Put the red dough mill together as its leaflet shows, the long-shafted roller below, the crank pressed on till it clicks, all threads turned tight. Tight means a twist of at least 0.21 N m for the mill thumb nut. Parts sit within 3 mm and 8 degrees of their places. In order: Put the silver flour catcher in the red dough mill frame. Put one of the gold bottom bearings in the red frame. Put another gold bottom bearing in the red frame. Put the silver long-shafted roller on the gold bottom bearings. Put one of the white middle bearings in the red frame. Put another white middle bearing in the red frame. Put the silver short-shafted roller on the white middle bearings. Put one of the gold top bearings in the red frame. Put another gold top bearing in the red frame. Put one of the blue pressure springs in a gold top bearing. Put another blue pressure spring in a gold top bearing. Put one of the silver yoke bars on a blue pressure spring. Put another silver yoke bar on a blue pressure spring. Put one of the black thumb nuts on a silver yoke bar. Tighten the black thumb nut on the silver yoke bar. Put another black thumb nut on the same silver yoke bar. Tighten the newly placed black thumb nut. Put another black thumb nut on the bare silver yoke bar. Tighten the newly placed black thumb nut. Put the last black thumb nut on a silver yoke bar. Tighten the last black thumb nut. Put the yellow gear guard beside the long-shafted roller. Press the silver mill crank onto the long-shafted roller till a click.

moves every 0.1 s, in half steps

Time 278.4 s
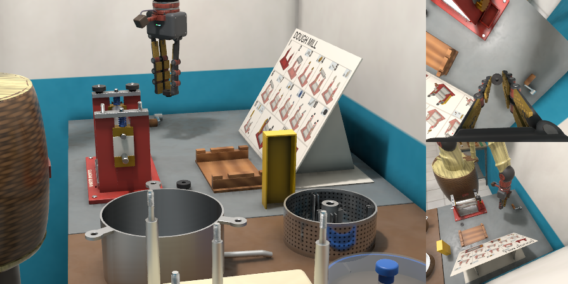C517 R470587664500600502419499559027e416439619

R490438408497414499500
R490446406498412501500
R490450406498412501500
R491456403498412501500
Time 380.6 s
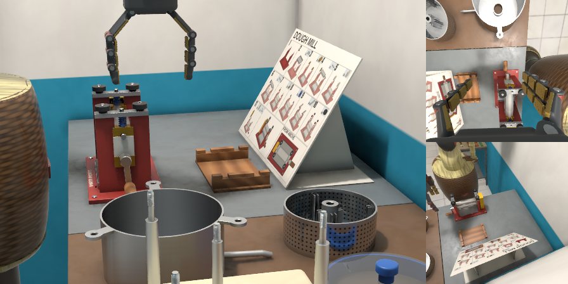C517 R470562562499600500402499480124e396421577

hold
hold
hold
hold
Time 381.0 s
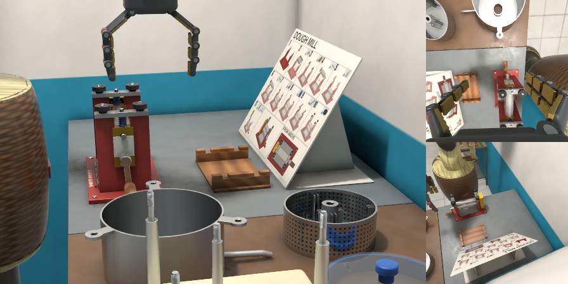C517 R470562562499600500402499480132e396421576

hold
hold
hold
hold
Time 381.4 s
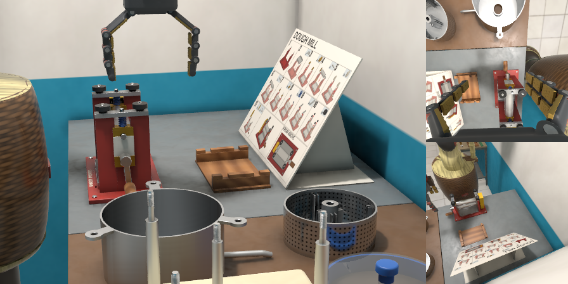C517 R470562562499600500402499480132e396421576

done
